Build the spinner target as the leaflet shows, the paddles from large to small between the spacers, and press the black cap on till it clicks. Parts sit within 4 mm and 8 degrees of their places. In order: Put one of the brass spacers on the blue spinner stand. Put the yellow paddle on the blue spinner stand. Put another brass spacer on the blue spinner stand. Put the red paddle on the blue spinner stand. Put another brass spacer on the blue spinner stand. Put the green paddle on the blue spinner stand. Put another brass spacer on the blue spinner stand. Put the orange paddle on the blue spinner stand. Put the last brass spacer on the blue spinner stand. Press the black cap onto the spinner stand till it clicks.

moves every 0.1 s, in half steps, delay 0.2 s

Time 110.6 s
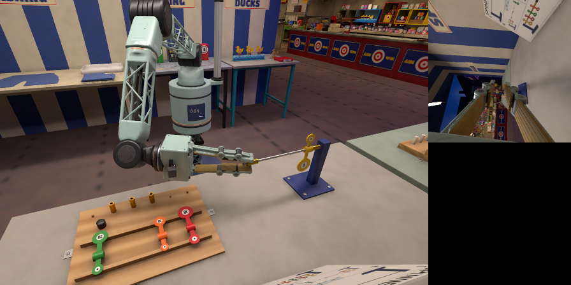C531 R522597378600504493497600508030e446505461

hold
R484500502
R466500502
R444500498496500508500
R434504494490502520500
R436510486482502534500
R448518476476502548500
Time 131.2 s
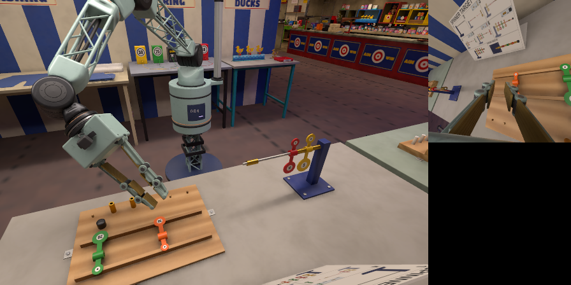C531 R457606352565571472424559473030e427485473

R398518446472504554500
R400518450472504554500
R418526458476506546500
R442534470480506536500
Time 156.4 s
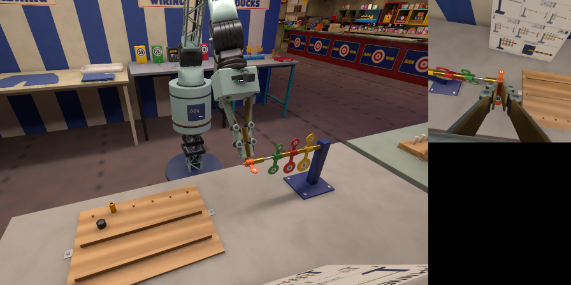C531 R525591386517587454406500465011e488437509

R526500510
R512500504
hold
hold
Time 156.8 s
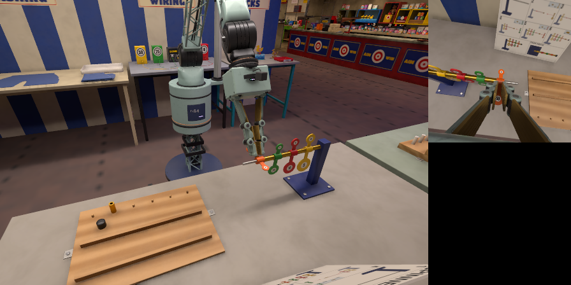C531 R532590389517587454406500465011e493437511

R500498500
hold
hold
hold
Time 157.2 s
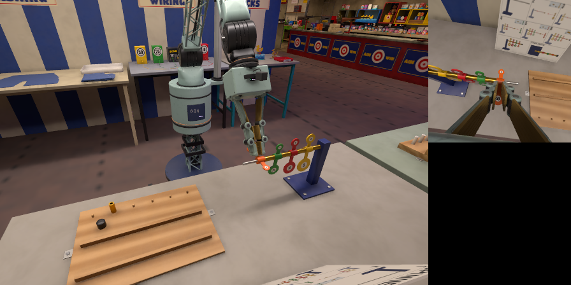C531 R532590389518587455406500465011e493437511

R500500500500500500527
hold
hold
hold
hold
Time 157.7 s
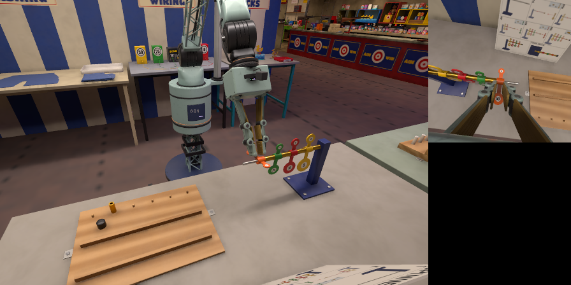C531 R532590389517587455406500465024e493437511

hold
hold
hold
hold
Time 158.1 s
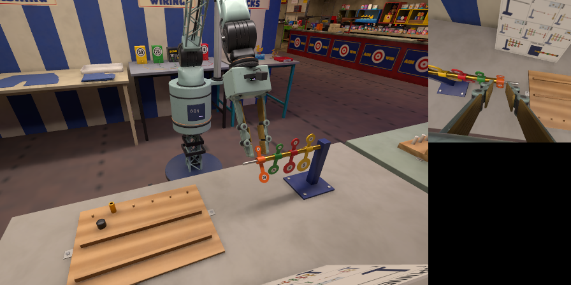C531 R532590389517587455406500465038e493437511

hold
hold
hold
hold
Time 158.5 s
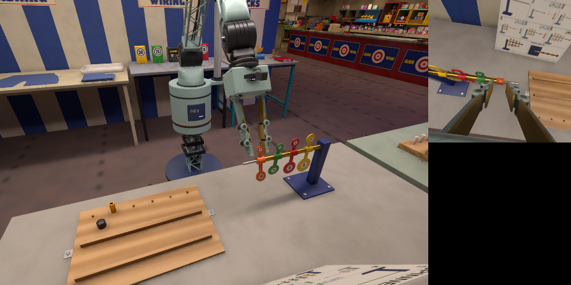C531 R532590389517587455406500465038e493437511

R494496516
R486492532
R466490544500502500500
R444494542
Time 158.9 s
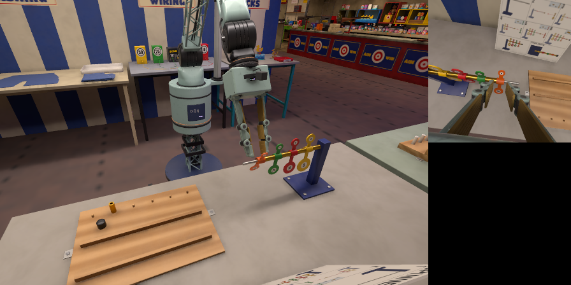C531 R532590390517587455406500465038e492436512

R418504518502504500500
R398516490504508500500
R388528469504508502500
R386526467502508502500
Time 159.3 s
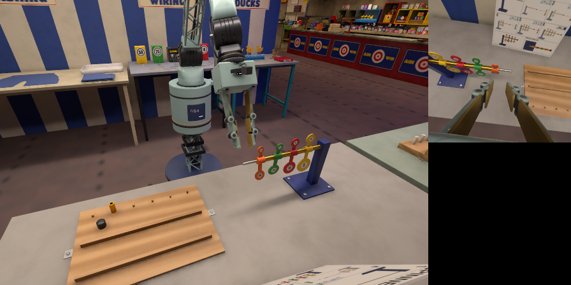C531 R521589398517587453406500466038e486431516

R384524467502508502500
R384528465502508502500
R384526465502508502500
R386526467500510502500
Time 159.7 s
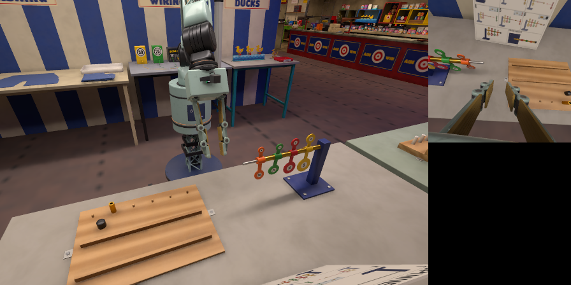C531 R497594391514588455404501472038e475434510

R386528467500510502500
R386526465500510502500
R384526467500510502500
R386526467500510502500
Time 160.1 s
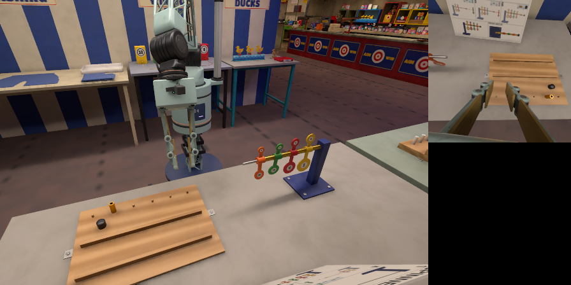C531 R473600383512589455403501477038e463440503

R386524467500508504500
R386526465498508504500
R388526465498510502500
R390526467498510502500
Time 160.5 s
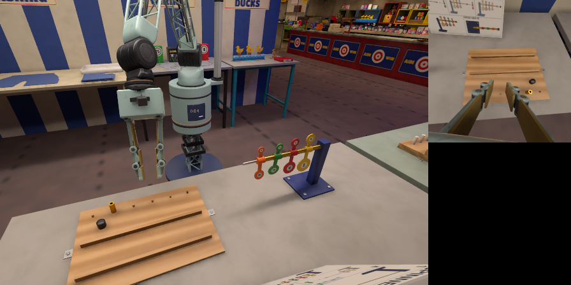C531 R448605376509589456401501483038e450446497

R408532474500508502500
R430538480
R462538488498504504500
R486530494
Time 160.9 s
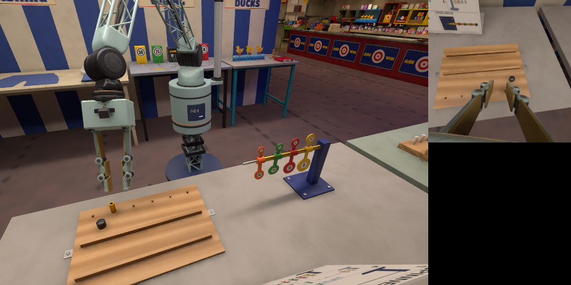C531 R426611370507590456401502488038e437455491

R500516500
R500508500
hold
hold
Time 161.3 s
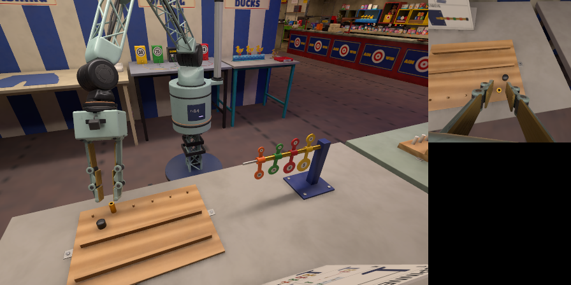C531 R420617368505590456401501490038e434459488

hold
hold
R500512500
R500524500
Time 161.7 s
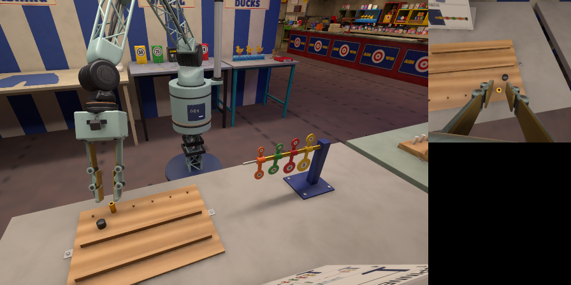C531 R420617368504589455400500490038e435459488

R500538500
R500540502
R500534502
R500522500
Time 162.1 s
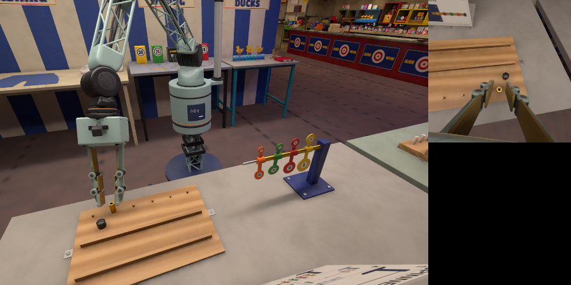C531 R420623368504589456400500490038e434462486

R500508500
hold
hold
R500500500500500500462
